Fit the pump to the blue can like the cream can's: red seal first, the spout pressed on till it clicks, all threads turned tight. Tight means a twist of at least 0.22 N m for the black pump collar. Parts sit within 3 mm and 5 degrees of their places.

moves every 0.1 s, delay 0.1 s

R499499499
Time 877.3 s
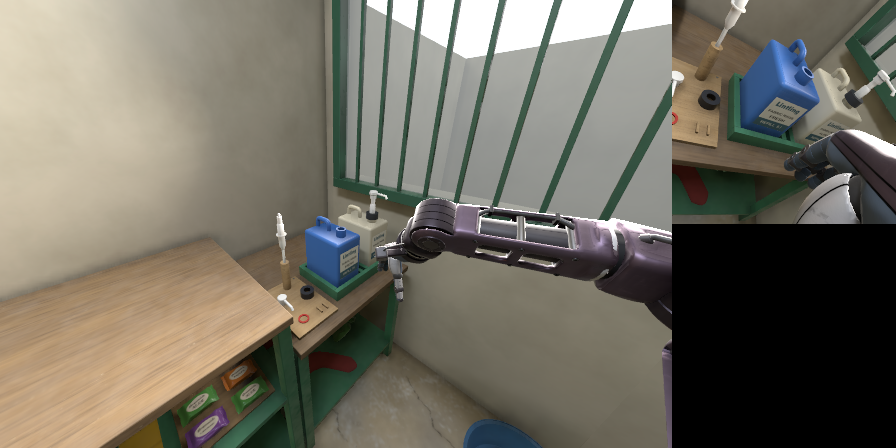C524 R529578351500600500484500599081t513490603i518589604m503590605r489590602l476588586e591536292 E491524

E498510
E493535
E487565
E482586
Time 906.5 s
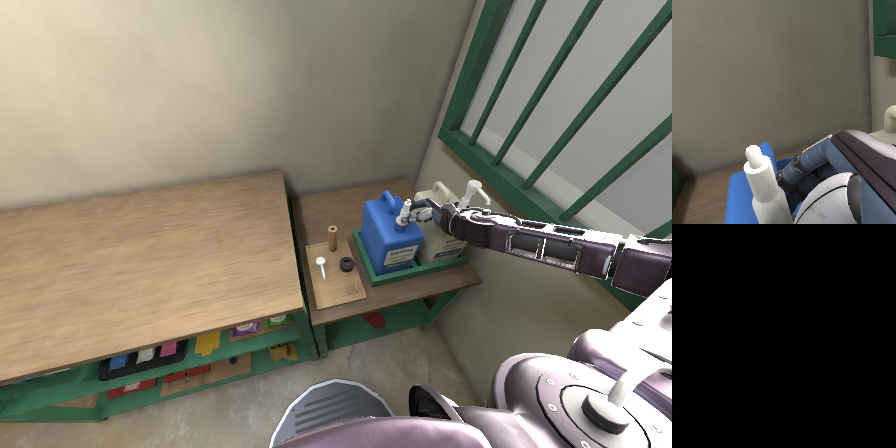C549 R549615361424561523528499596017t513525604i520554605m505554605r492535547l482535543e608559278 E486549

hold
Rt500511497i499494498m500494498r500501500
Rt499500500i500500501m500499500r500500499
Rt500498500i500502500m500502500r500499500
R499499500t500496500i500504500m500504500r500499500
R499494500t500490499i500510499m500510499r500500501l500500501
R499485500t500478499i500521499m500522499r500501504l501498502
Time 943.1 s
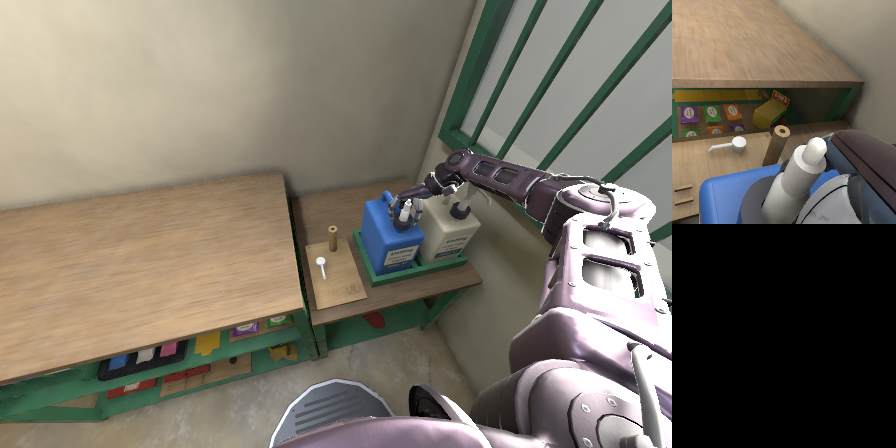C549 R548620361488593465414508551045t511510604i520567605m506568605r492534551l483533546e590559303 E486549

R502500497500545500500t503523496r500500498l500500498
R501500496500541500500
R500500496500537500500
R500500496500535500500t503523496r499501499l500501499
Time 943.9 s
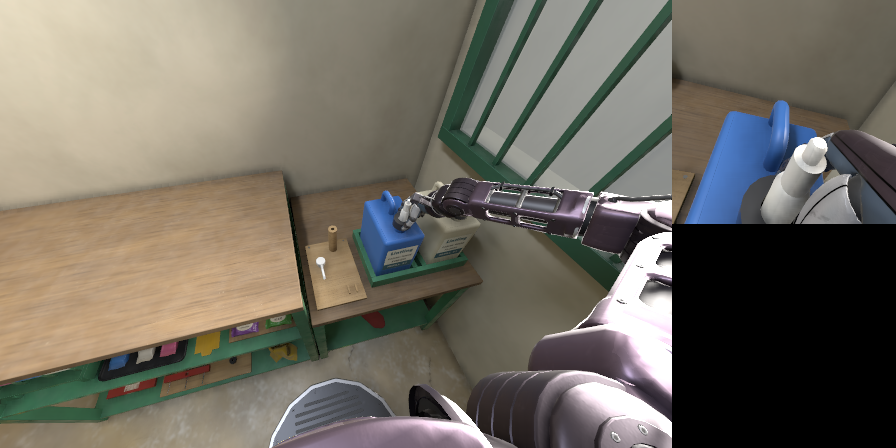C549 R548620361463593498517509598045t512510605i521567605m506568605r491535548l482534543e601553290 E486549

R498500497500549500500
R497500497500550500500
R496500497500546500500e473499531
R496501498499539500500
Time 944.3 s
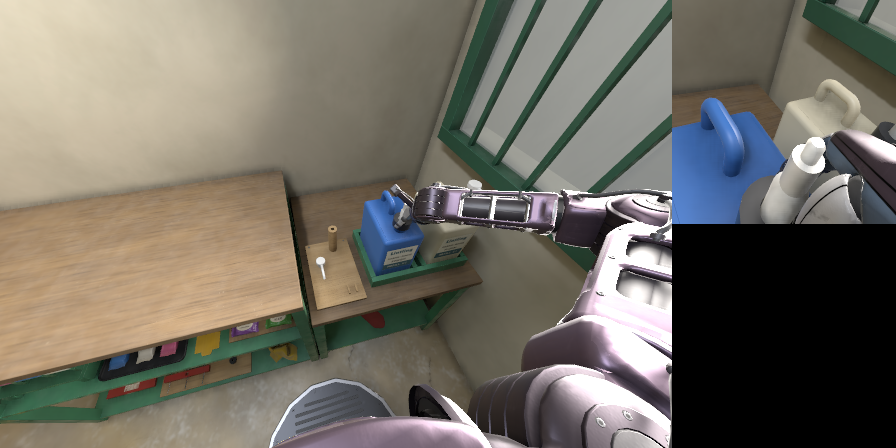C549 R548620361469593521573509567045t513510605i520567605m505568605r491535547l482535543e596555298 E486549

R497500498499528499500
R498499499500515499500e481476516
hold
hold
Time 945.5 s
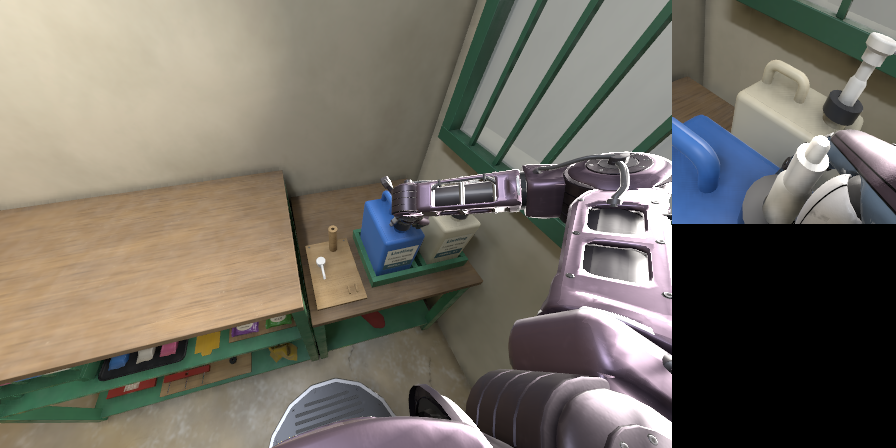C549 R548620360477593528590509543057t513504605i520573606m505574606r491535548l482535543e587548307 E486549

R501499500500456501500r500499505l500499503e533512467
R501499501501452500500t500501500r500499504l500500502
R502499502501452500500r500499504l500500501
R500499502500455500500m501499500r500500502l500500501
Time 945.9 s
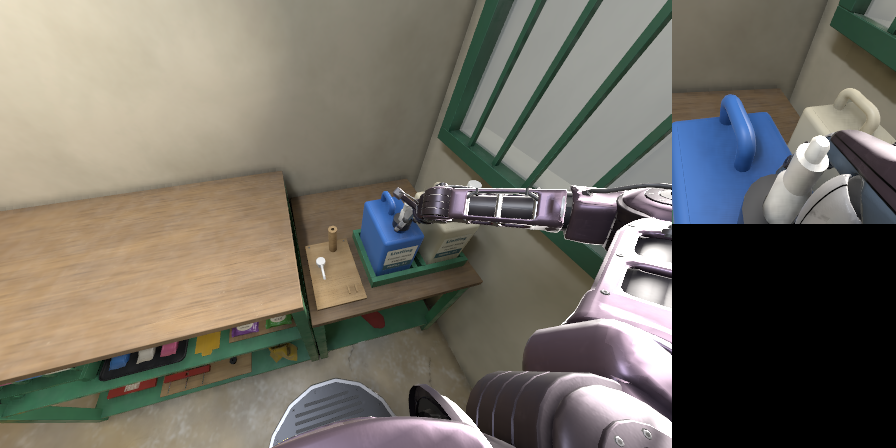C549 R548621361465593510548509587059t512503605i520575605m505576605r492534553l482533547e598552296 E486549

R500499501500459501500r500500502l500500501
R499499502501463501500m500499500l500500501e502500497
R500499502501466500500l500500501
R499499502501467499500l500500501
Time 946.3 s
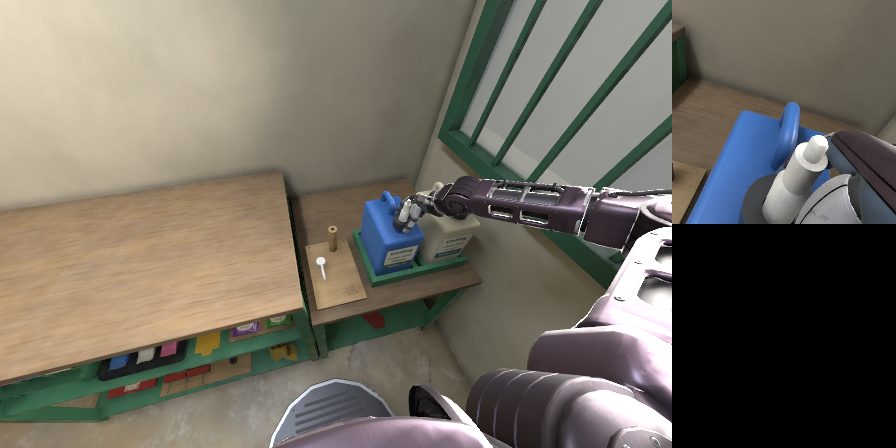C549 R548620361465593489494509599059t512504605i520575605m505575606r492534555l482533548e601551291 E486549

R498499501500465500500
R497500500500461500500l501500501
R497499500500457501500
R496499501501454501500
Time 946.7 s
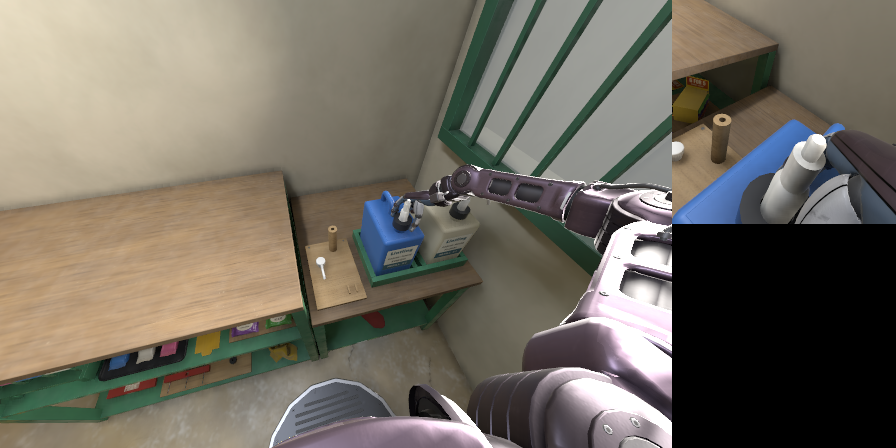C549 R548620361473593475453510588058t512504605i520575605m505575606r492534556l482533549e598554296 E486549

R496499500501454501500
R496499500501460501500
R497499499500468500500
R499499498500482499500
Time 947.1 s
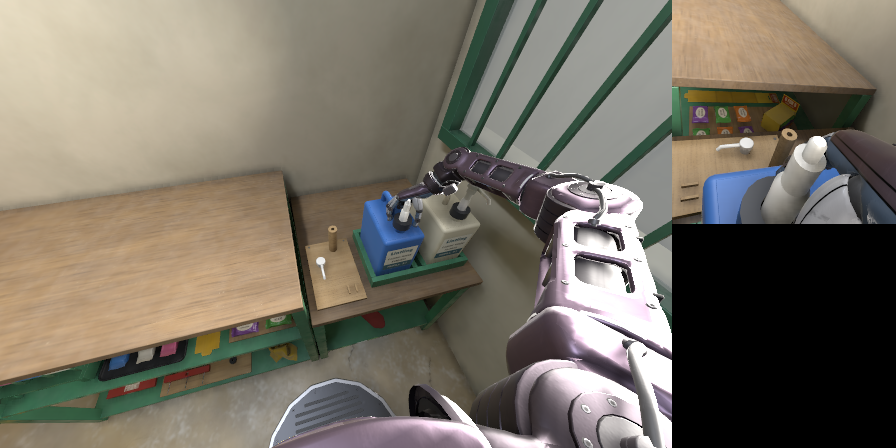C549 R548620361492593464408508539058t512504605i520575605m505575606r492534556l482533550e587559306 E486549

hold
R500499499
R500499499500500500500
hold
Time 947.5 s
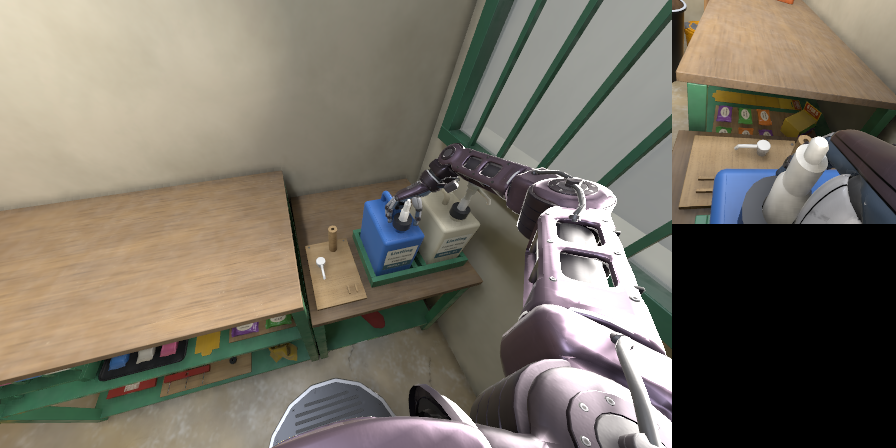C549 R548620361497593463405508530058t512504605i520575605m505575606r492534556l482533550e582560310 E486549

Rm500499500
Rt500504500i500496500m500495500
hold
Ri500496500m500495500
Rt500503500i500496500m500495500
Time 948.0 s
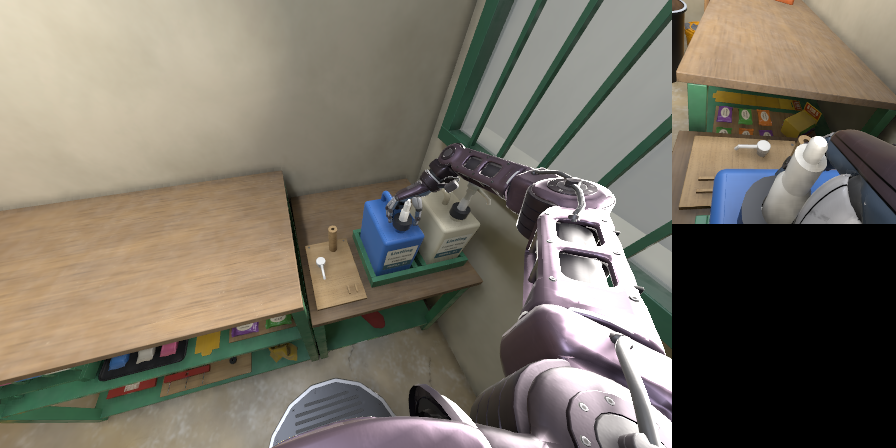C549 R548620361497593463405508529053t513506605i520572605m505571606r492534556l482533550e582560310 E486549

Rt500504500i500495500m500500499
Ri500495500
Rt500501500i500499500m500498500
Rt500509499i499495499m500493499r500500498l500500499
Rt501518498i499491499m500489499l500500498
Rt501522496i499488498m500488497r500500497
R500499499500507500500l501500498
R500499499500519500500t501523495i499487498m500487497r500500498l501500498
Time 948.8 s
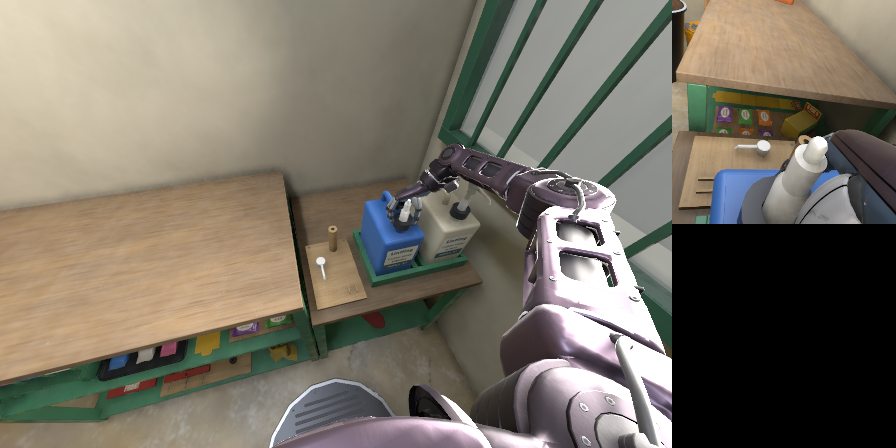C549 R548620361497593463405508529045t513510605i520568605m505569605r492534554l482533548e582560310 E486549

R501499499500532499500r500500498
R502500498500542499500t502523496r500500498l500500498
R502500498500546499500r500500498l500500498e531487470
R502500498500545500500
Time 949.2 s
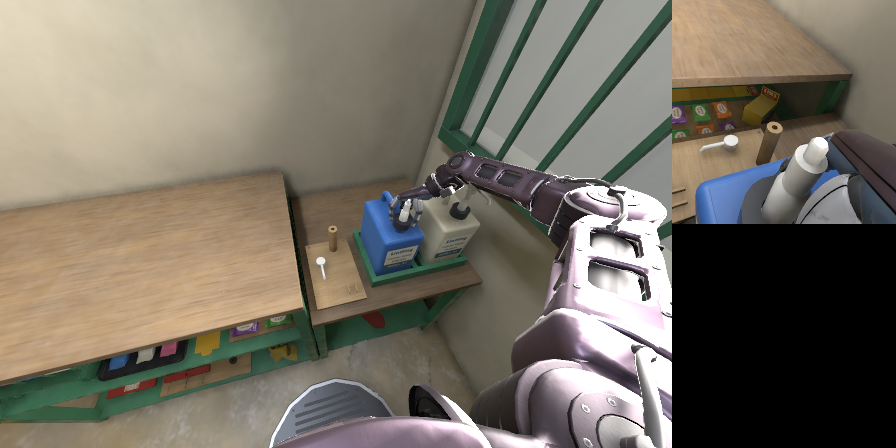C549 R548620361484593467424509564045t512511604i521567605m505568605r492534551l483533546e592558302 E486549

R502500497500543500500r500500498l500501498
R501500497500539500500
R500500497500535500500
R500500496500535500500r500501499l500501499
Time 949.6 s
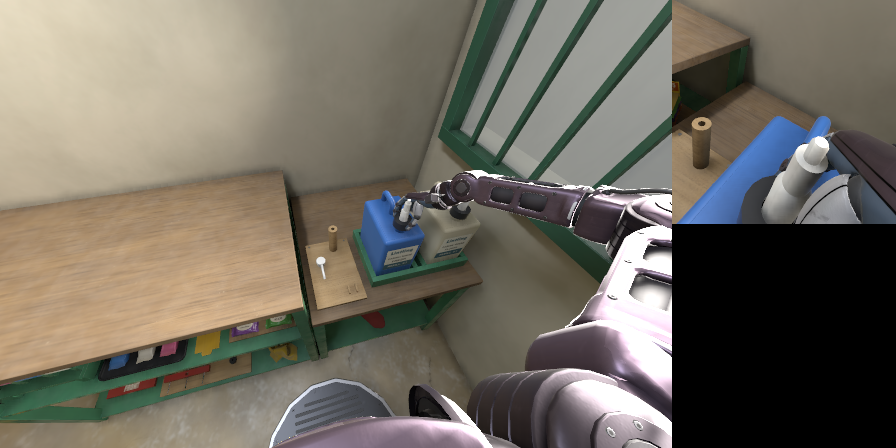C549 R548620361468593483474509596045t513511605i521567605m505568605r492533549l482534544e600553292 E486549

R500500496500537500500
R499500497500540500500
R499500497499544500500
R499500497500547500500r499501499
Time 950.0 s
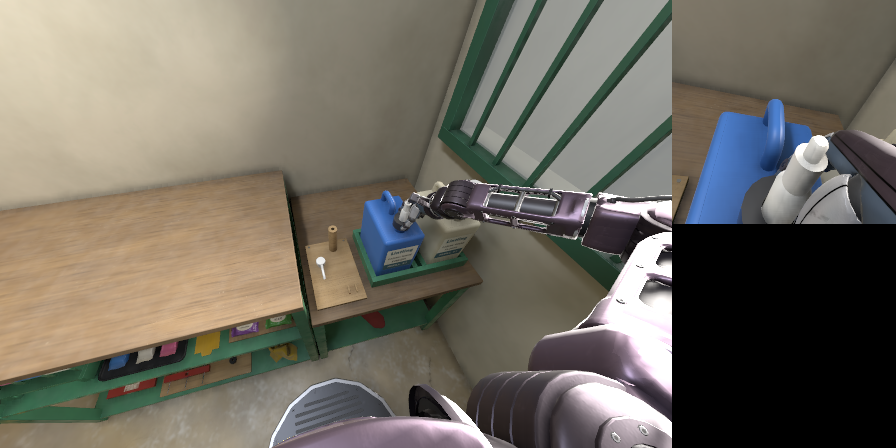C549 R548620360463593501524509597044t513511605i521567605m505568605r492534548l482535543e601553290 E486549

R498500497500549499500
R498500497500550499500
R497500497499543500500e471493532
R497500498499534500500
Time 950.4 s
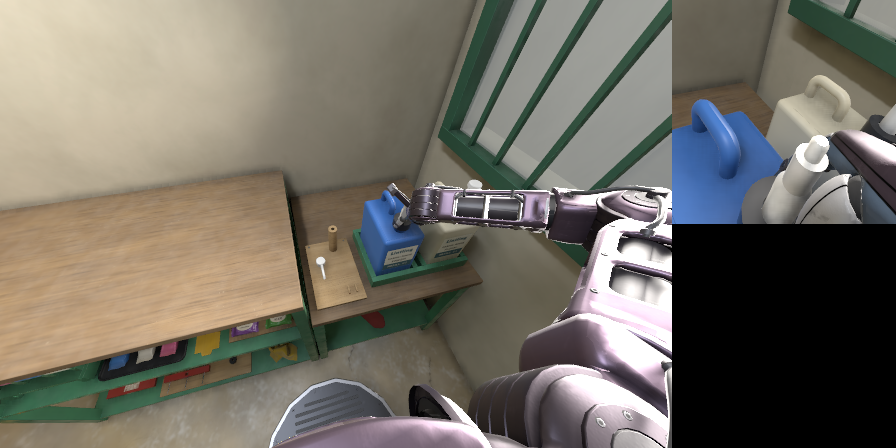C549 R548620361472593524579508561045t512511605i521567605m505568605r491535547l482535543e594555300 E486549

R499499498499521500500e475475521
hold
R500499499500502500500t504523495i498488498r500501499
hold
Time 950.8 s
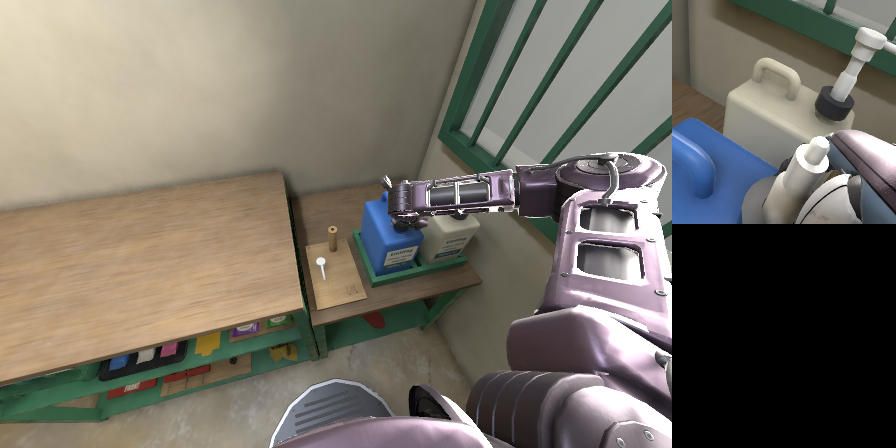C549 R548621360481593531594509532044t512511605i521567605m505568605r491535547l482535543e585549308 E486549

hold
R499499499t501513499i499493500m500493499
Rt500501500i500499500m500499500
R499499499500499500500t499498500i500502500m500502500
R499500499500496500500t500497500i500504500m500504500
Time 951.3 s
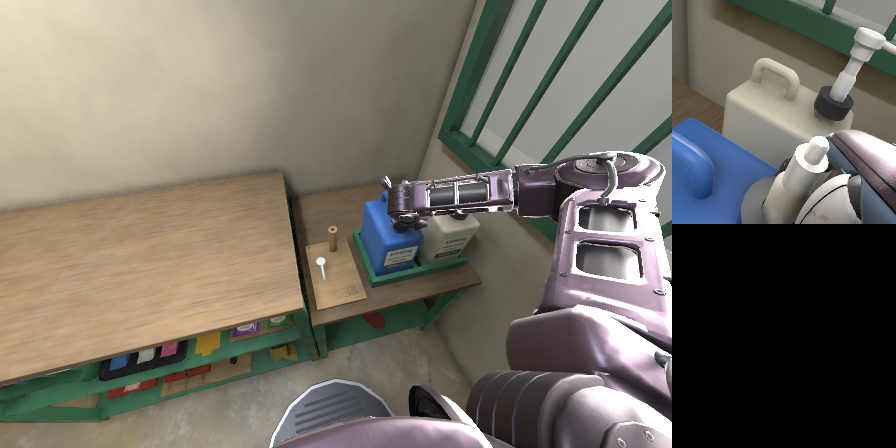C549 R548621361481593532594508532047t513509605i521568605m505569605r491536547l482535543e585549308 E486549

R499500499500487500500t500494500i500507500m500507500r500500501l500500501
R500499500500476500500m500507500r500497503l500499503
R501499500500464501500t500497500i499503500m500502500r500498505l501498505
R501499501500456501500r500499503l500499503e533512467
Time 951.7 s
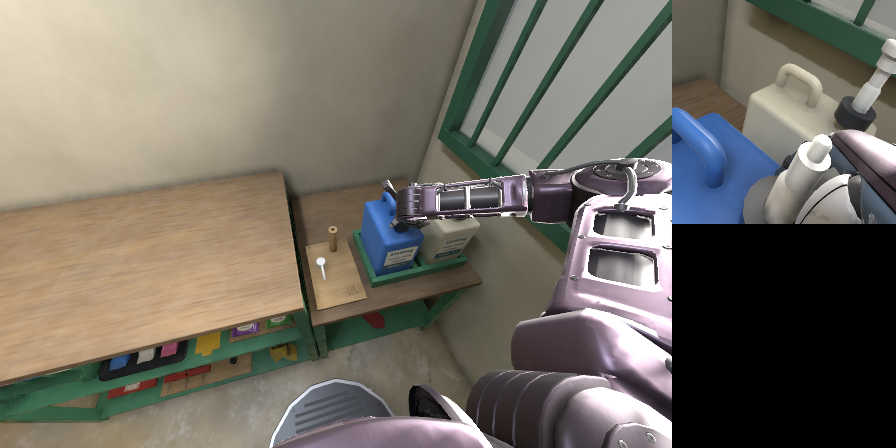C549 R548621361474593526584508553059t513503605i521574605m505576605r491534549l482534544e589549305 E486549

R502499501500452500500t500501500r500500502l501498503
R502499501500452500500r500501503l500499502
R500499501500455500500l501499502e513504482
R499500501500459501500r500501503
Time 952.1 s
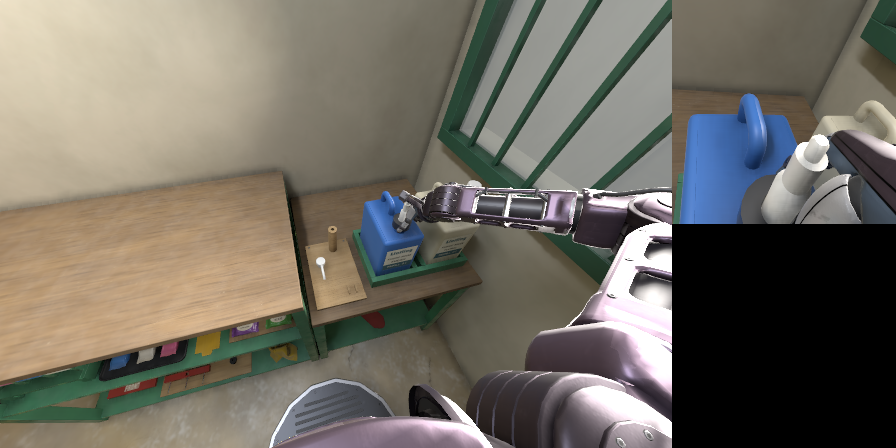C549 R548621361464593506541509591058t513504605i520574605m505575605r491534552l482532548e599552293 E486549

R499499502501463501500r500500502l500500501
R500498503501466500500
R499499502501467500500r500499501
R498500501500465500500
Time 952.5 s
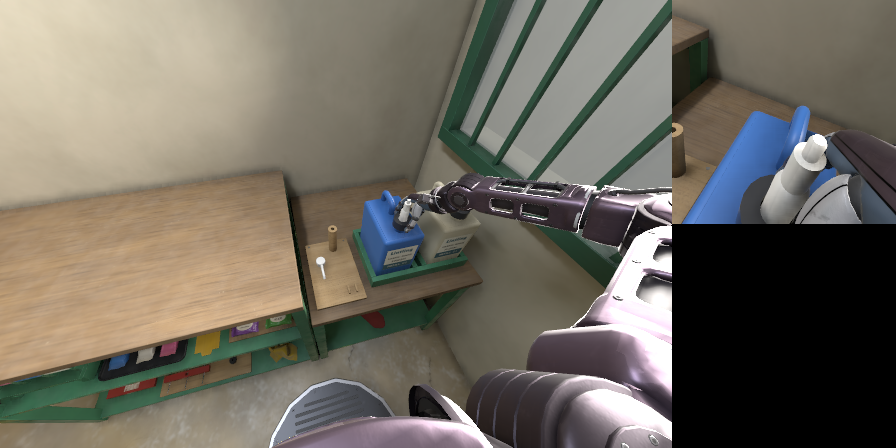C549 R548620361467593485483509598058t513504605i520574605m505575605r492534555l482532549e600552292 E486549

R497500500500461500500
R497499500500458500500
R496498500501454501500
R496498500501454501500
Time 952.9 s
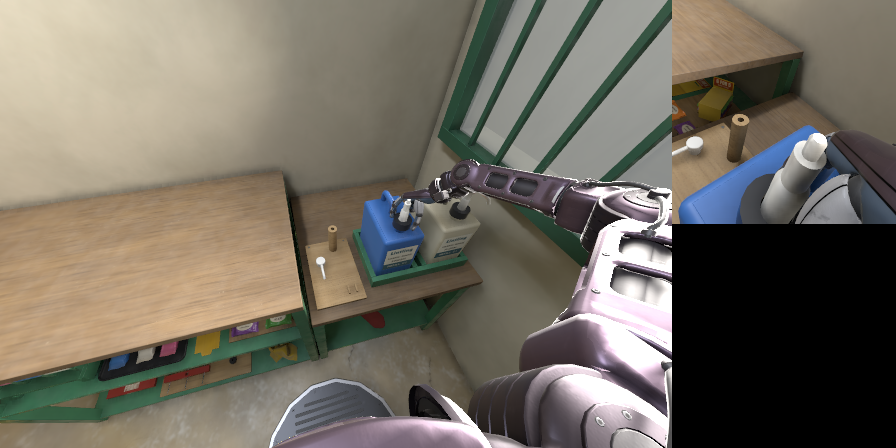C549 R548620361479593470434510575058t513504605i520574605m505575605r492534556l482532550e595555298 E486549

R496499500501459501500
R497500500500468500500
R499500499500482500500
hold
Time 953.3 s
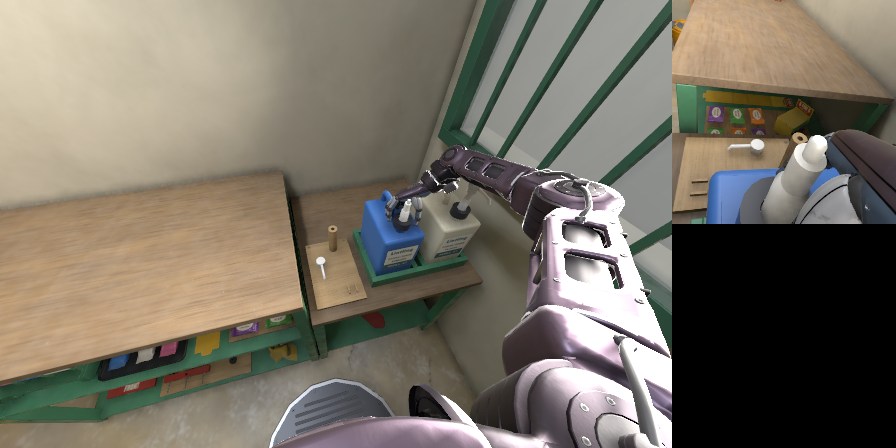C549 R548620361496593463405508531058t513504605i520574605m505575605r492534556l482532550e584560309 E486549

R500499498
hold
Rt500501500i500499500m500499500
Rt500505500i500495500m500495500
hold
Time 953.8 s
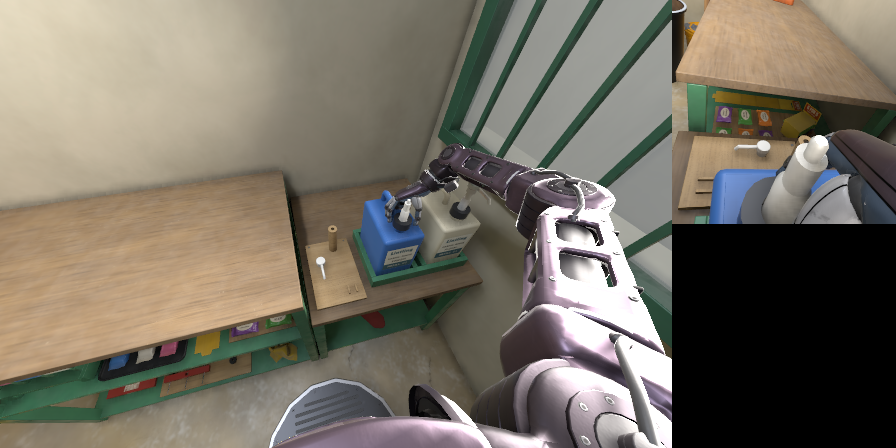C549 R548620361496593463405508529058t513504605i520574605m505574605r492534556l482532550e582560310 E486549

Rt500504500i500495500m500495500
Rt500504500i500495500m500495500
Rt500504500i500495500m500495500
Rt500504500i500498500m500498500
Rt501513499i499495500m500494499r500500498l501501499
Rt501522497i499491499m500490498l501500498
R500499499500507500500t501523496i499489498m500489497r500500497l501500498
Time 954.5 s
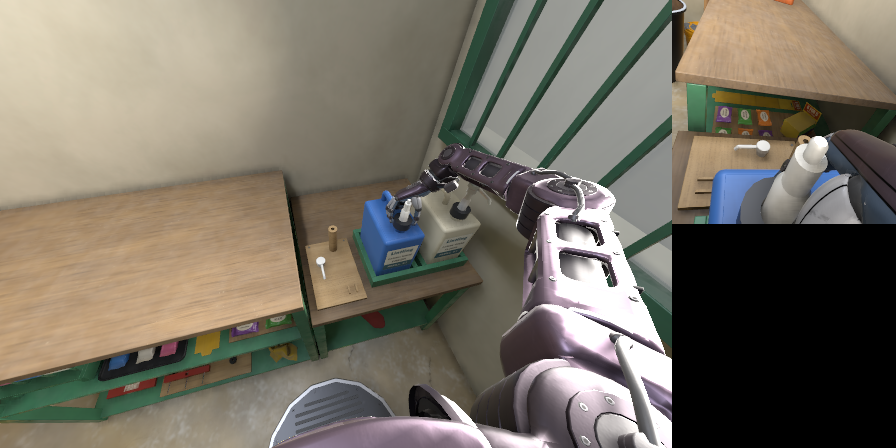C549 R548620361496593463405508530047t513509605i520568606m505569606r492534555l482533549e582560310 E486549

R501499499500519499500t501523495i499487498m500487497l501500498
R501499499500532499500r500500498l501500498
R502499498500542500500t502523495r500500498l500500498e533488471
R503499498500546500500r500500498l500500498
